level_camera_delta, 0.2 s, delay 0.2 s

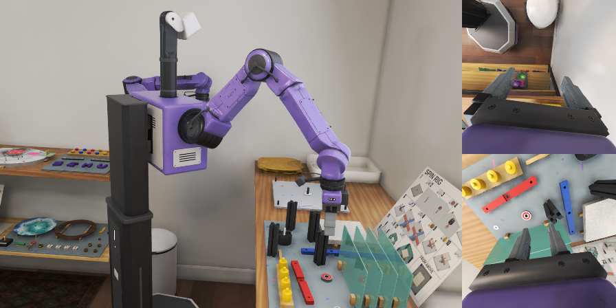R 306 515 1029, 6 100 0, 21 -1 98, 38. L -128 433 1941, 0 100 0, 21 0 98, 94. Base. Camera 666, 1 29 96, 100 -5 0

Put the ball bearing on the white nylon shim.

R496577457499497499500 L500500500500500500500 B500500500
